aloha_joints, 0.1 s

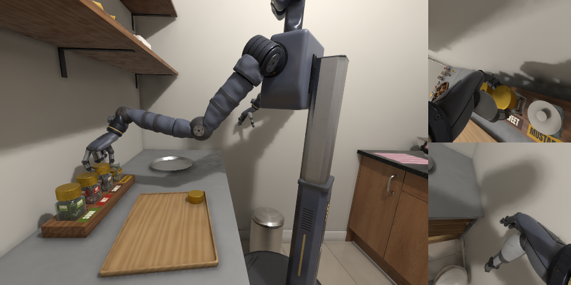R joints 102 85 -129 125 39 -44 63, 442 -360 221, 0 0 -100, 100 0 0, 96, tips 15 -12 123, 21 106 124, 4 106 125, -13 107 122, -28 104 102. L joints 31 16 27 66 -32 -80 55, 528 593 132, -1 0 -100, -4 -100 0, 52, tips 17 -11 124, 24 -78 125, 6 -77 125, -10 -43 56, -22 -42 51. Torso joints 883. Base. Camera -249 866 395, 61 -76 -22, -78 -63 2
[0.548, 0.287, 0.479, 1.159, -0.562, -1.400, 0.961, 0.54, 0.017, -0.011, 0.124, 0.024, -0.078, 0.125, 0.006, -0.077, 0.125, -0.010, -0.043, 0.056, -0.022, -0.042, 0.051, 1.786, 1.490, -2.257, 2.181, 0.683, -0.768, 1.102, 1.00, 0.015, -0.012, 0.123, 0.021, 0.106, 0.124, 0.004, 0.106, 0.125, -0.013, 0.107, 0.122, -0.028, 0.104, 0.102, 0.883, 0.000, 0.000, 0.000]

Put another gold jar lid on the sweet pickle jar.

[0.426, 0.333, 0.492, 1.286, -0.272, -1.268, 0.570, 0.39, 0.018, -0.036, 0.120, 0.022, -0.066, 0.123, 0.006, -0.063, 0.122, -0.010, -0.043, 0.056, -0.021, -0.042, 0.051, 1.786, 1.488, -2.257, 2.181, 0.683, -0.770, 1.103, 1.00, 0.015, -0.012, 0.123, 0.021, 0.106, 0.124, 0.004, 0.106, 0.125, -0.013, 0.107, 0.122, -0.028, 0.104, 0.102, 0.883, 0.000, 0.000, -0.001]
